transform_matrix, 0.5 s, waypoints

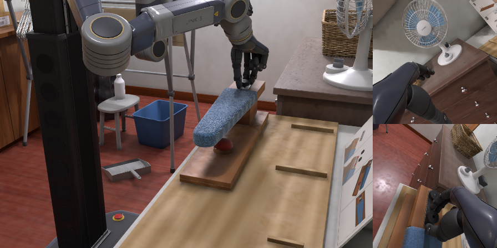R 461 -22 146, 1 -1 -100, 26 97 -1, 31, tips 15 24 124, 23 70 126, 6 71 126, -10 40 64, -21 39 57. L 323 357 243, 34 0 -94, -94 0 -34, 96, tips 15 12 123, 21 -106 124, 4 -106 125, -13 -107 122, -28 -104 102. Base. Camera 705 -1077 477, -33 86 -39, 93 35 -1
right matrix: -0.966 0.258 0.005 0.461 0.258 0.966 -0.010 -0.022 -0.008 -0.008 -1.000 0.146; gripper: 0.031; thumb: 0.015 0.024 0.124; index: 0.023 0.070 0.126; middle: 0.006 0.071 0.126; ring: -0.010 0.040 0.064; little: -0.021 0.039 0.057
left matrix: -0.002 -0.940 0.340 0.323 -1.000 0.003 0.004 0.357 -0.005 -0.340 -0.940 0.243; gripper: 0.096; thumb: 0.015 0.012 0.123; index: 0.021 -0.106 0.124; middle: 0.004 -0.106 0.125; ring: -0.013 -0.107 0.122; little: -0.028 -0.104 0.102
base: 0.000 0.000 0.000

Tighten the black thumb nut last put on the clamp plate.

right matrix: -0.688 -0.725 0.003 0.462 -0.725 0.688 0.000 -0.022 -0.002 -0.002 -1.000 0.146; gripper: 0.032; thumb: 0.014 0.023 0.124; index: 0.023 0.069 0.125; middle: 0.006 0.070 0.125; ring: -0.010 0.040 0.065; little: -0.021 0.039 0.058
